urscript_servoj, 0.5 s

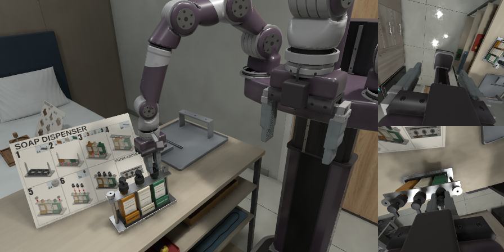R joints 24 47 38 75 -1 20 74, 431 -352 166, 0 0 -100, -99 13 0, 20. L joints -9 26 0 99 0 55 9, 469 121 463, 0 0 -100, 0 -100 0, 94. Torso joints 920. Base. Camera 854 261 692, -62 -64 -45, -70 71 -4
servoj([0.4108, 0.8117, 0.6655, 1.3143, -0.0109, 0.3463, 1.3000]) # right
rq_move(201) # right
servoj([-0.1602, 0.4479, 0.0078, 1.7235, -0.0001, 0.9632, 0.1603]) # left
rq_move(0) # left
set_torso([0.920])
set_base([0.000, 0.000, 0.0000])

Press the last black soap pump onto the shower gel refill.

servoj([0.4120, 0.8152, 0.6657, 1.3121, -0.0074, 0.3468, 1.2955]) # right
rq_move(163) # right
servoj([-0.1607, 0.4442, 0.0091, 1.7286, -0.0002, 0.9597, 0.1608]) # left
